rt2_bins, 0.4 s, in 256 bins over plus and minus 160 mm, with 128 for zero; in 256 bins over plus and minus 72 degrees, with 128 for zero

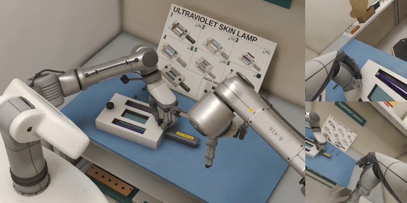R 488 -169 367, 0 0 -100, 100 0 0, 104, tips 9 -10 133, 25 112 135, 7 113 135, -11 113 131. L 700 150 75, 0 0 -100, 16 99 0, 22, tips 15 -31 134, 26 -68 135, 7 -70 136, -11 -44 65. Base. Camera -280 -513 1315, 58 42 -70, 60 -80 2

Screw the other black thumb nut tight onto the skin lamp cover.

0 127 128 128 128 128 128 0 128 128 128 128 128 128 128 128 128 128 128 128 127 129 128 129 127 199 187 127 132 129 128 124 128 128 125 128 128 128 128 128 128 128
